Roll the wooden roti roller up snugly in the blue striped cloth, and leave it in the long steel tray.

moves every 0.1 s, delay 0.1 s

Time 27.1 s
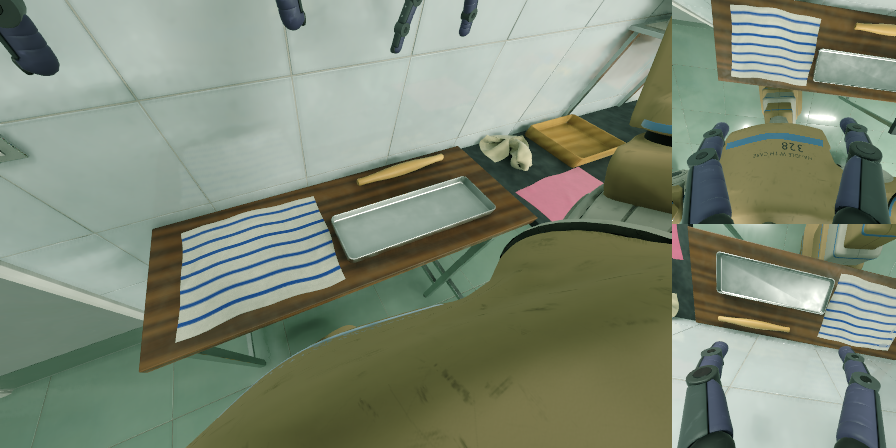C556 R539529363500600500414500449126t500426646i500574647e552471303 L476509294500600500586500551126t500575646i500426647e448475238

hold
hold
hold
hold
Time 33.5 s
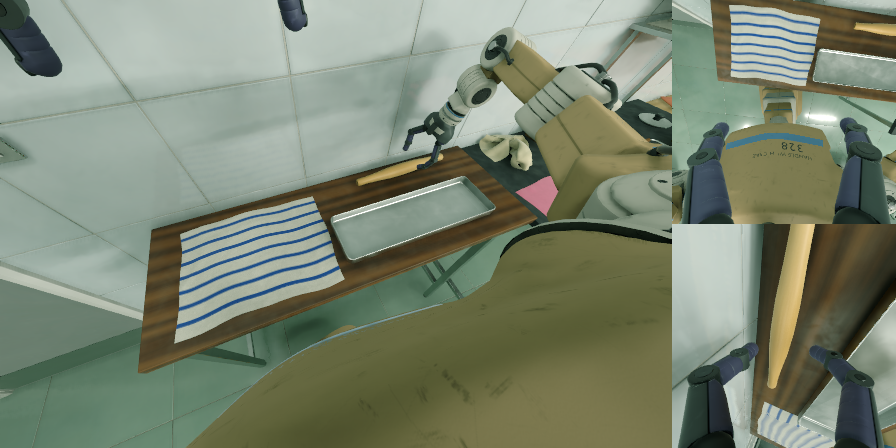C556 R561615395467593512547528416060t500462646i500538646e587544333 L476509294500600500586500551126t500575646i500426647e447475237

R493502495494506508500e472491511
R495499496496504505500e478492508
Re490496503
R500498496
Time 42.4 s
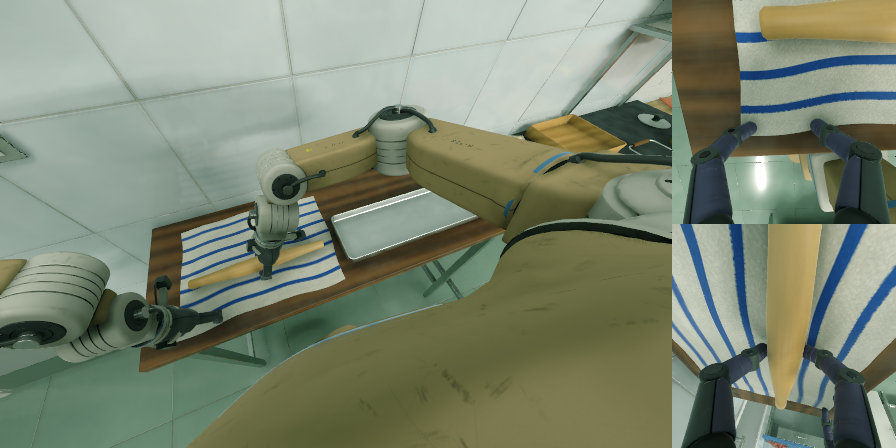C556 R451631310462592503534518408036t500474645i500527646e525555329 L423633273494598517594500535062t500539646i500460645e388530250

Rt500493500i500505500 Li500501502
Ri500505500 Lt500501501
hold
Ri500501501 Li500501502
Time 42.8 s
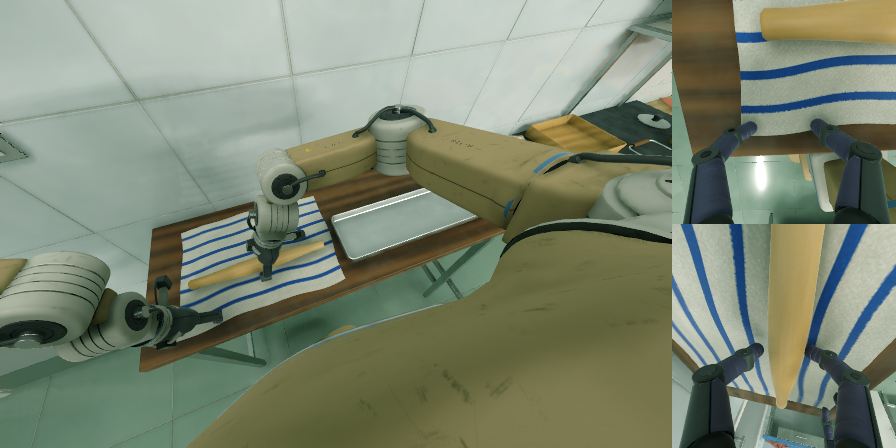C556 R451631310462592503534518408048t500468645i500532646e525555329 L423633273494598517594500535062t500539646i500460646e388530250

Rt500499501
hold
Lt500501501i500501502
hold
R501497499t500495500i500506500
R501487497t500494500 L501504499
R502475495 L501502499t500502500i500501501
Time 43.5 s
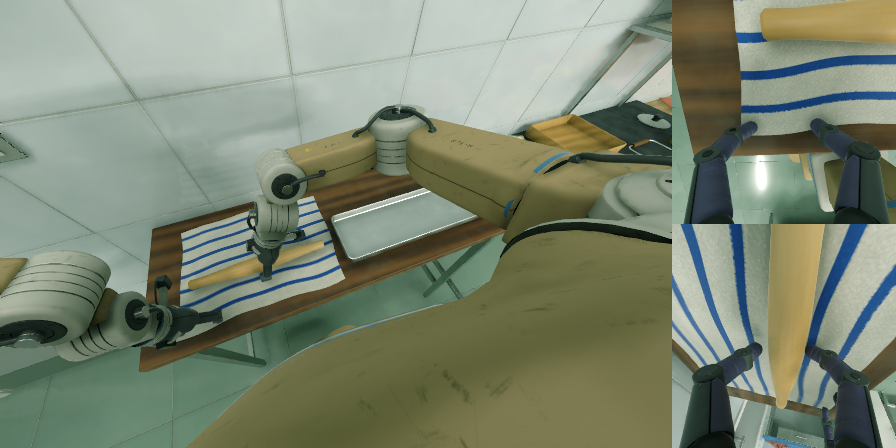C556 R451631310462592503534518408051t500466646i500533647e525555330 L423633273493598517594500535062t500539646i500461647e388529250

R508466493502494498500
R515466491504487496500e498465506 L501502499i500501501
R523480491506479493500e500466506
R528496492508472492500e500472503
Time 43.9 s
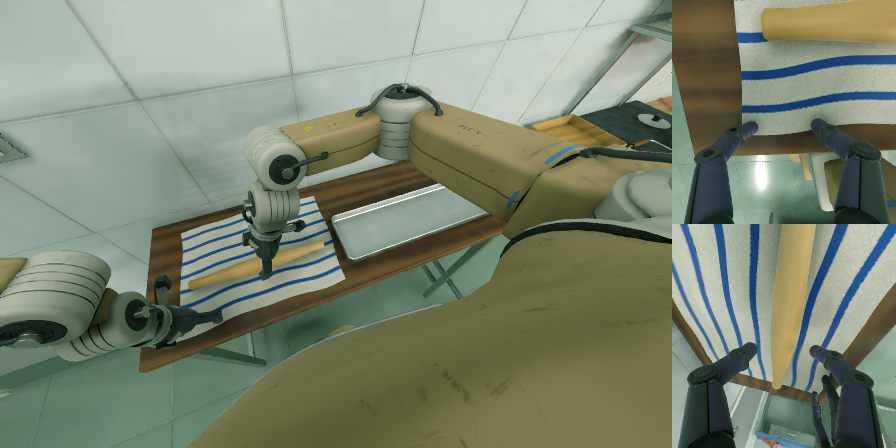C556 R454619308463593503542519412061t500461646i500538647e525546331 L424633273493598516594501535062t500540646i500461647e388529250

R531504492509469491500e501480502
R531504493509469491500
R531504493509469491500
R530505492509469491500e495484497
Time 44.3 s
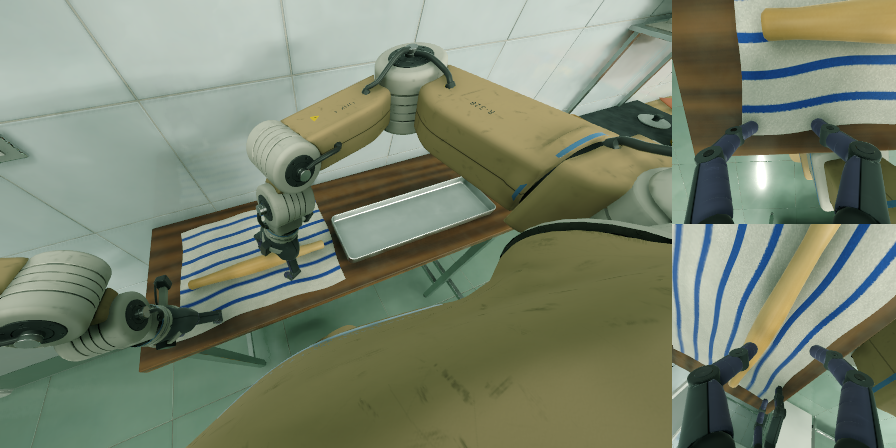C556 R466619305474597502577522440061t500461646i500538647e525536333 L423632273493598516594501535062t500540646i500461647e389529250

R530505492510469491500e493481496 Lt500501500
R531505492510469490500
R530505492509470490500e489489493 Lt500501500i500500501
R530505492509469491500e487485491 Lt500501500i500499500
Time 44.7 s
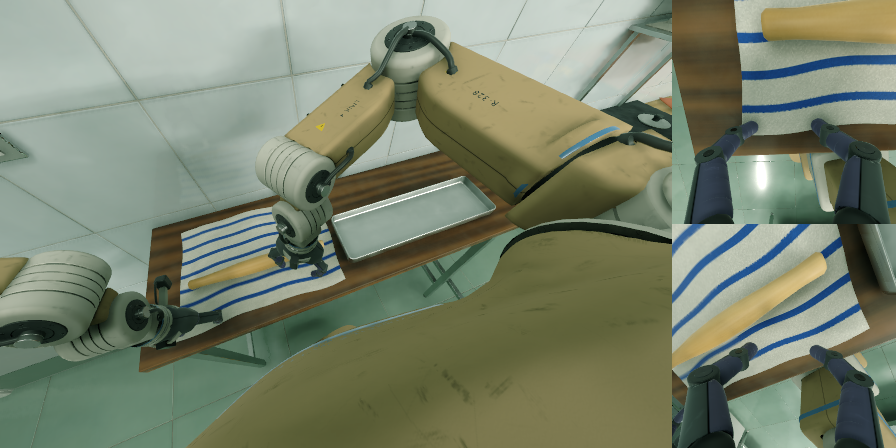C556 R479622302485599506597516483061t500461646i500538647e523530331 L423632273493598516594501535062t500540646i500461647e388529250

R529506492508471492500 Lt500499500
R526508493508475492500 Lt500499500
R518512495505482494500 Lt500500501
R510516497503490497500 Lt500501500
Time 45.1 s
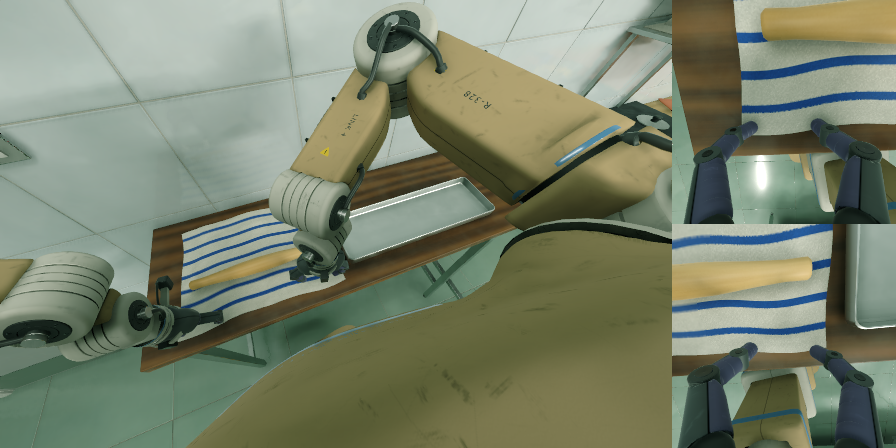C556 R491626299493599514596503526061t500461646i500538647e517528328 L423633273493598516594501535062t500539646i500461647e388530250

R504518498
R501516499
R500509499
hold
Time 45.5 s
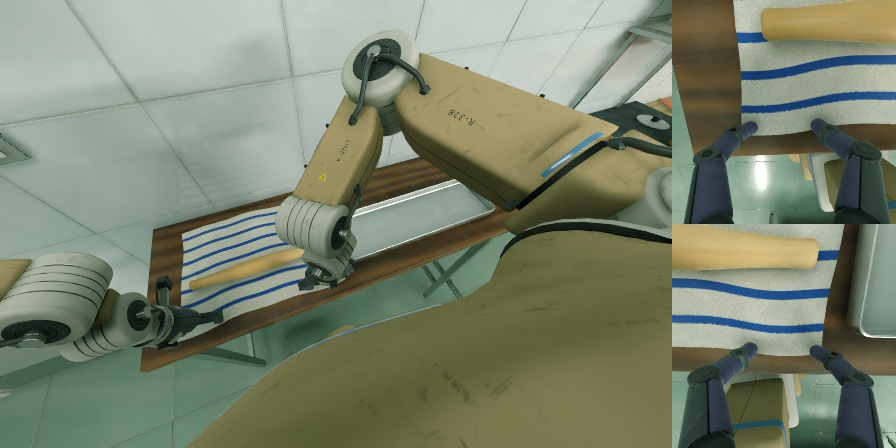C556 R494633299494599516594500535061t500461646i500538647e516534326 L424633273493598516594500535062t500540646i500461646e388530250

R501501499
hold
Rt500501499i500499500 Li500501500
R499501499t500505500i500494500 L502501500t500496500i500506500
R498501498t500508499i500489499 L503501500t500492499i500511499
